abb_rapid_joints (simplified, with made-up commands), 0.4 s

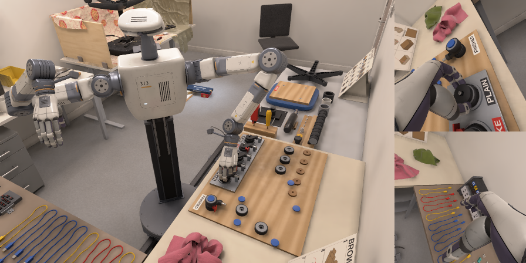R joints 25 86 18 130 91 -98 39, 379 -365 416, 0 0 -100, 100 0 0, 96, tips 15 -12 123, 21 106 124, 4 106 125, -13 107 122, -28 104 102. L joints -63 133 9 132 -14 -34 117, 389 233 54, 1 1 -100, -85 53 0, 33, tips 15 -22 124, 23 -70 125, 6 -70 125, -10 -43 56, -22 -42 51. Torso joints 729. Base. Camera 1268 -71 959, -80 17 -58, 25 97 -5
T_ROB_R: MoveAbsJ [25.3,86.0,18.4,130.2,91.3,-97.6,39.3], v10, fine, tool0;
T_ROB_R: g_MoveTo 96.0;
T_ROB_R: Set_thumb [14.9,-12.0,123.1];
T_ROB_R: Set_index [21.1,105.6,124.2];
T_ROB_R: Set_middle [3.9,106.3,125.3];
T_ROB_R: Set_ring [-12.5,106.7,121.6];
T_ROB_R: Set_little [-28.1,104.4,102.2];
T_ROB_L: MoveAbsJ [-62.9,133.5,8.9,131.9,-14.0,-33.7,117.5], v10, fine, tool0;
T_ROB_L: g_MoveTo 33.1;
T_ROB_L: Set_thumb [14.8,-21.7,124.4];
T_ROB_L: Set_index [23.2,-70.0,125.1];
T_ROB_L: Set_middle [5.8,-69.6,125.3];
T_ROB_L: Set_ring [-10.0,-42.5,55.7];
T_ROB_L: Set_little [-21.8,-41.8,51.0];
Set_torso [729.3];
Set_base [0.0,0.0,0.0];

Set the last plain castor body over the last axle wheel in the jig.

T_ROB_R: MoveAbsJ [25.3,86.0,18.4,130.2,91.3,-97.6,39.2], v10, fine, tool0;
T_ROB_L: MoveAbsJ [-62.8,133.5,8.9,132.0,-13.9,-33.8,117.4], v10, fine, tool0;
T_ROB_L: g_MoveTo 46.1;
T_ROB_L: Set_thumb [15.0,-15.0,124.5];
T_ROB_L: Set_index [23.4,-77.5,125.3];
T_ROB_L: Set_middle [5.8,-78.1,125.4];
T_ROB_L: Set_ring [-10.0,-42.6,58.7];
T_ROB_L: Set_little [-20.9,-39.8,53.0];
Set_base [0.1,0.0,0.0];
